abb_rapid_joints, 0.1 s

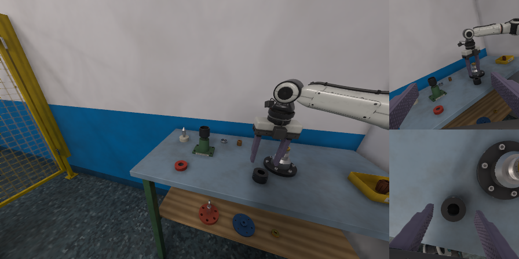R joints -47 113 60 96 103 -94 -122, 456 -413 93, 9 -3 -100, -52 -85 -2, 72. L joints 31 43 30 136 -63 79 -10, 325 167 309, 37 -93 -7, -92 -36 -14, 128. Torso joints 213. Camera 158 -30 398, 87 -30 -40, -33 -95 0
T_ROB_R: MoveAbsJ [-47.5,112.9,59.9,96.5,102.6,-93.9,-122.5], vmax, fine, tool0;
T_ROB_R: g_MoveTo 72.1;
T_ROB_L: MoveAbsJ [30.7,42.7,30.5,135.7,-63.1,79.2,-10.1], vmax, fine, tool0;
T_ROB_L: g_MoveTo 128.0;
Set_torso [213.3];

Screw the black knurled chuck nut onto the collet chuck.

T_ROB_R: MoveAbsJ [-48.2,115.4,55.6,93.5,106.2,-92.5,-122.8], vmax, fine, tool0;
T_ROB_R: g_MoveTo 73.6;
T_ROB_L: MoveAbsJ [30.6,42.6,30.5,135.8,-63.1,79.2,-10.2], vmax, fine, tool0;
